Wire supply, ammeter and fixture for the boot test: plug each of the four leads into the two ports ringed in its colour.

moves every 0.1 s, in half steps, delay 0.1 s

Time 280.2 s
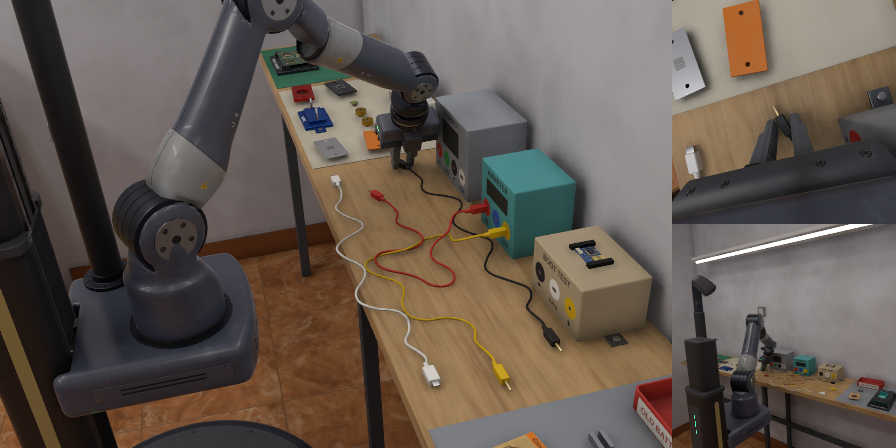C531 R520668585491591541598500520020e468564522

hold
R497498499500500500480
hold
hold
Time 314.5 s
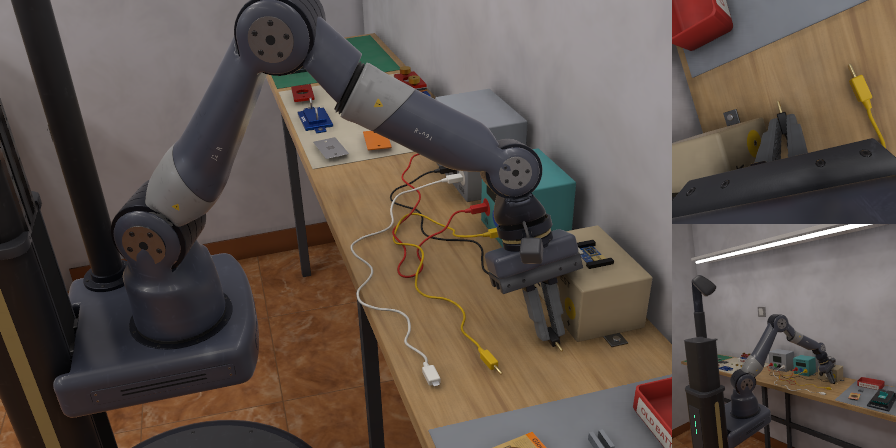C531 R558667447520593469403514479011e477564480

R478468498499474503500
R474466506498466505500
R477472513498460505500
R484480521498456505500
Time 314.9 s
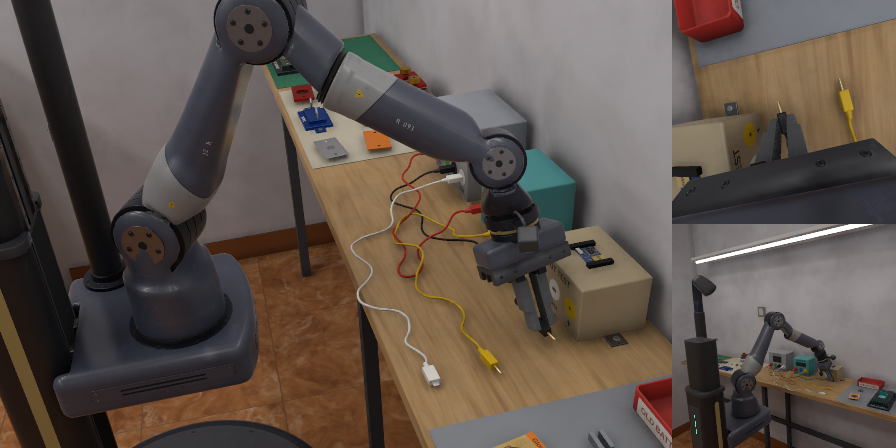C531 R554661447523593472408511462011e471560480

R488484524497454503500
R488488526497452503500
R489488528497452503500
R489490528497454503500
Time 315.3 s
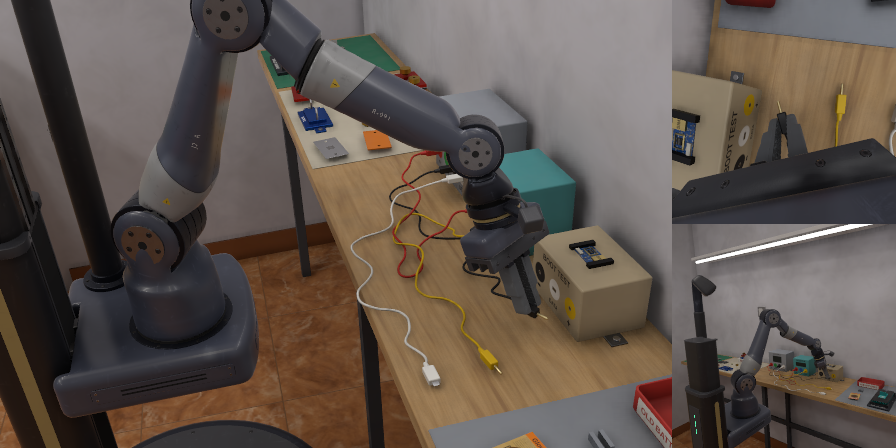C531 R551658452529593479426508433011e465556481

R489488528497454503500
R488488526497452503500
R488488526496452501500
R488490526496452501500
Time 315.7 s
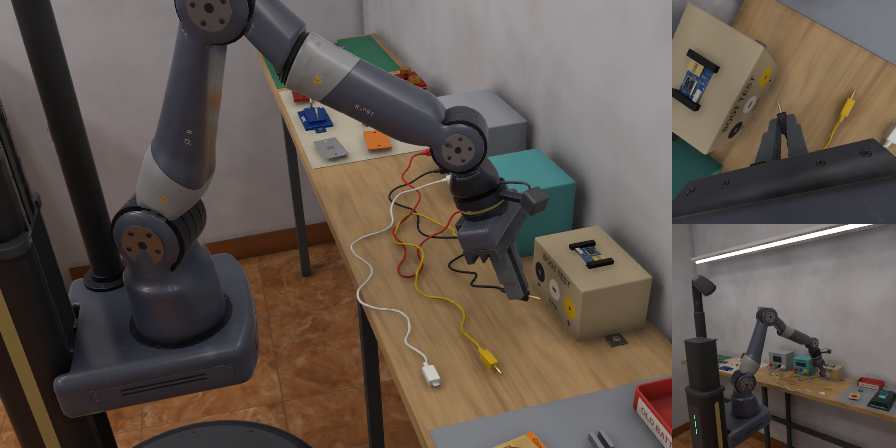C531 R549655458532594488454504411011e461554482

R489490528496452501500
R492490529496454501500
R493496533497456499500
R496504536497458499500
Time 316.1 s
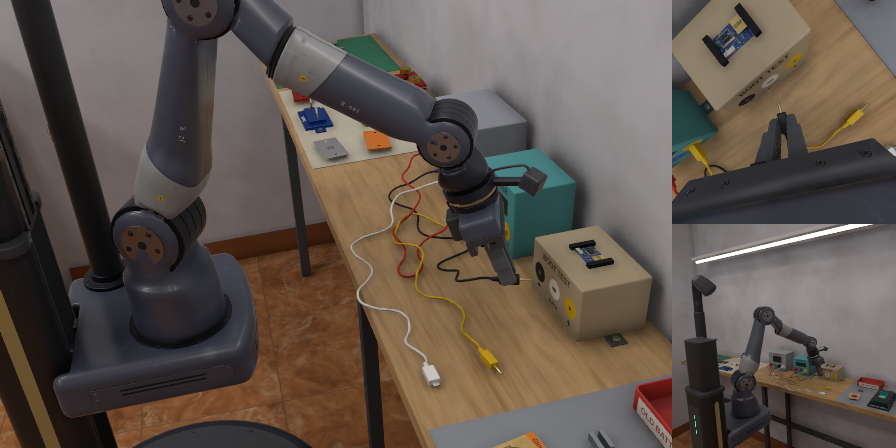C531 R547653464534594497487501401011e457552483

R502510538498462501500
R505512535500470500500
R505510524502480499500
R501506515500488500500
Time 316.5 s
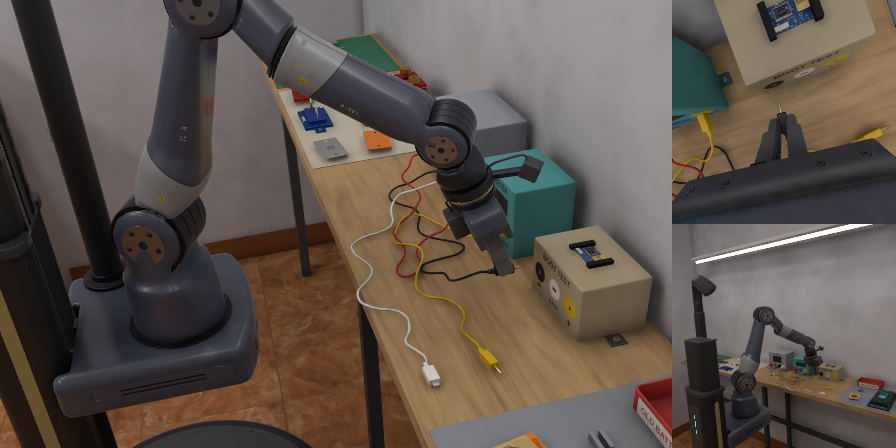C531 R547655472535594505515500401011e458553484

hold
hold
hold
hold
hold
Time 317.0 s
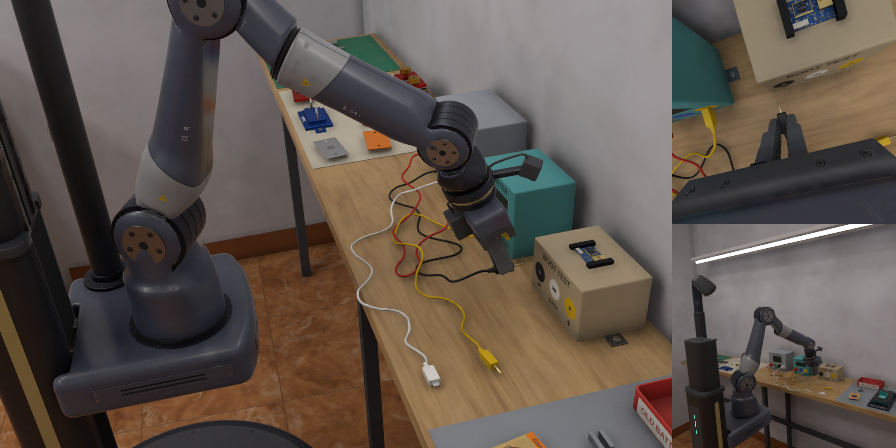C531 R547656474534594507520500402011e459553484

R499500498
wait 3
R503502497
R509504495
R514508491
R515508490
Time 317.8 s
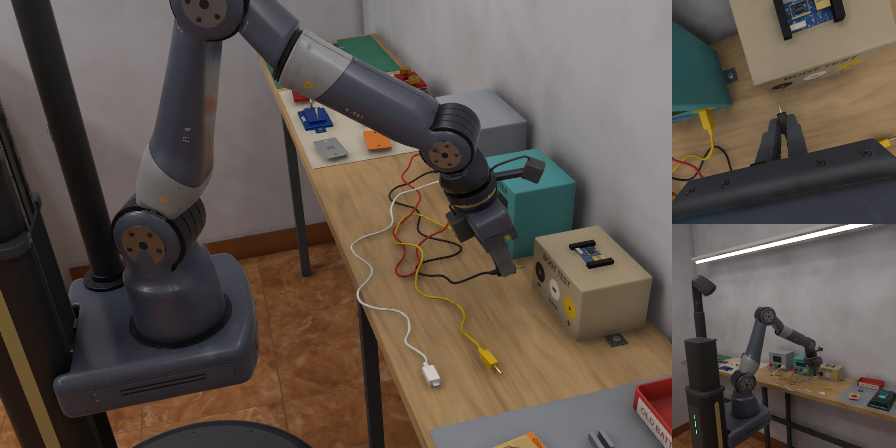C531 R548657473534594507520500402011e460553483

R518508491501500497500
R518506495
R515502499
R513500501
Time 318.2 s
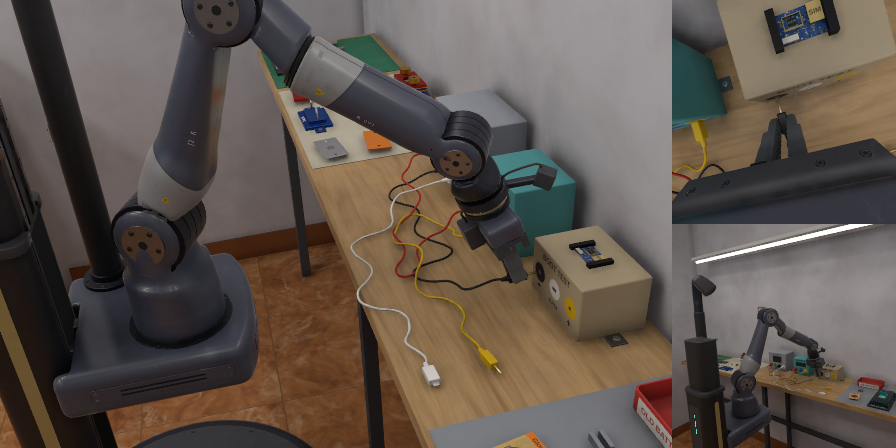C531 R552659471535593508520500402011e463555482

R511498502
R509498501
hold
R502500499
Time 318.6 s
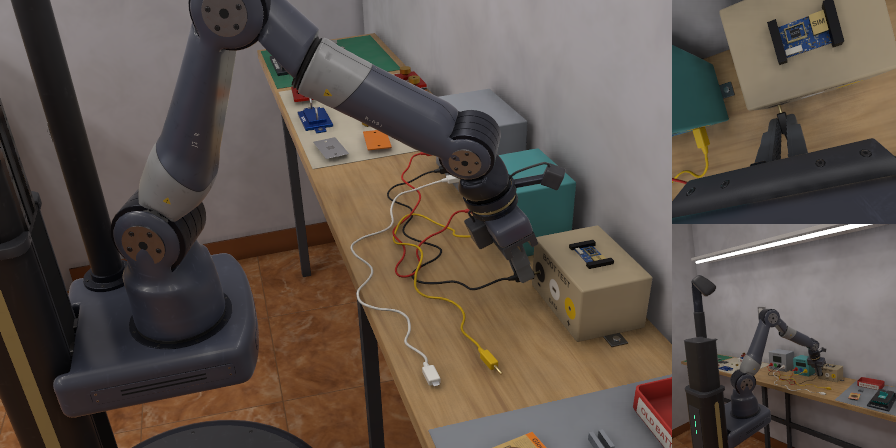C531 R554659472535593508521501402011e465556482

hold
hold
R506500500
R511500500
R518500502
